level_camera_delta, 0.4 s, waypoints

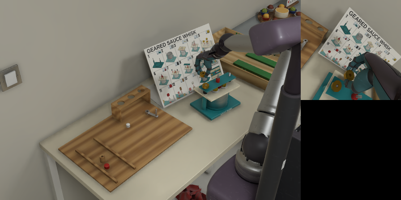R 227 1044 1525, 0 100 0, -61 0 79, 24, tips 15 28 124, 23 65 126, 6 67 125, -10 43 56, -22 42 51. Base. Camera 1248, -1 62 79, 100 1 0

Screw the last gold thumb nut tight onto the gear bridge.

R612478553500519500485t501515496i499491498m500492497r500500500l501500500 B500500500
